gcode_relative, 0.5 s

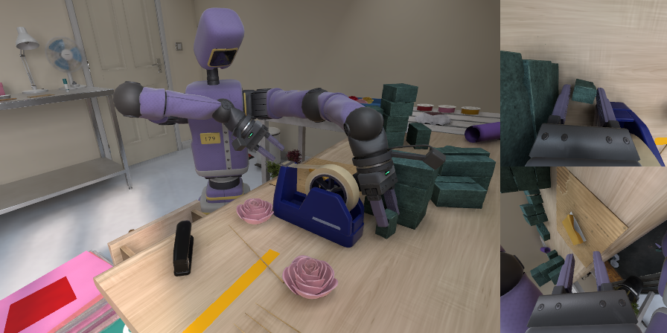R 290 168 244, 14 75 -64, -12 -63 -77, 29. L 561 345 200, 27 25 -93, 65 -76 -2, 39. Camera 1005 76 498, -93 3 -38, 5 100 -5

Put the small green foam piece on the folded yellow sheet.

T2 G91 G1 X-0.1 Y-0.3 Z-0.3 A-0.1 B0.2 C0.0 S33.3
